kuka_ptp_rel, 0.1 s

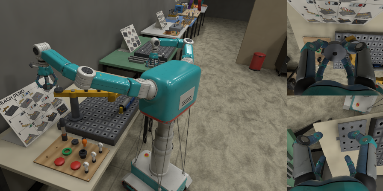R joints 84 83 -65 119 105 -92 -1, 395 -315 180, 0 1 -100, 54 84 1, 80, tips 0 -47 123, 47 0 123, 0 47 123, -47 0 123. L joints 95 83 -75 53 -83 106 -29, 481 599 276, 2 1 -100, 93 -36 1, 48, tips 0 30 123, 31 0 123, 0 -31 123, -30 0 123. Torso joints 379. Base. Camera -593 1094 868, 52 -69 -50, -77 -63 7

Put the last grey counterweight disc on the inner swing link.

R: PTP_REL {A1 0.03, A2 -0.01, A3 0.01, A4 0.05, A5 0.01, A6 -0.02, A7 0.06}
R: GRIP(80.3)
L: PTP_REL {A1 0.80, A2 -0.44, A3 0.56, A4 1.99, A5 0.38, A6 0.62, A7 2.84}
L: GRIP(32.8)
